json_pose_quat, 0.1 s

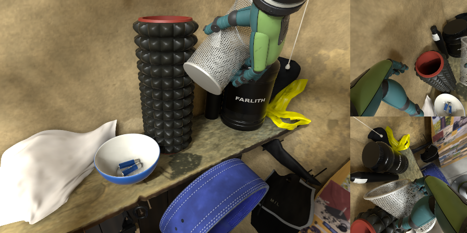R 515 58 295, 55 73 -40, 29 -62 -73, 83, tips 15 0 125, 21 99 126, 4 97 125, -13 97 122, -27 96 106. L 473 245 432, 0 0 -100, -99 -16 0, 96, tips 15 12 123, 21 -106 124, 4 -106 125, -13 -107 122, -28 -104 102. Camera 135 29 374, 81 27 -52, 32 -95 0
{"right": {"position": [0.515, 0.058, 0.295], "rotation": [0.436, -0.838, -0.003, -0.329], "gripper": 0.083, "thumb": [0.015, 0.000, 0.125], "index": [0.021, 0.099, 0.126], "middle": [0.004, 0.097, 0.125], "ring": [-0.013, 0.097, 0.122], "little": [-0.027, 0.096, 0.106]}, "left": {"position": [0.473, 0.245, 0.432], "rotation": [0.000, 0.762, -0.648, 0.000], "gripper": 0.096, "thumb": [0.015, 0.012, 0.123], "index": [0.021, -0.106, 0.124], "middle": [0.004, -0.106, 0.125], "ring": [-0.013, -0.107, 0.122], "little": [-0.028, -0.104, 0.102]}}

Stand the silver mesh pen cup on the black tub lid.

{"right": {"position": [0.554, 0.039, 0.313], "rotation": [0.395, -0.833, -0.047, -0.383], "gripper": 0.068, "thumb": [0.016, 0.028, 0.124], "index": [0.021, 0.087, 0.128], "middle": [0.004, 0.090, 0.125], "ring": [-0.012, 0.091, 0.123], "little": [-0.027, 0.096, 0.107]}, "left": {"position": [0.473, 0.245, 0.433]}}
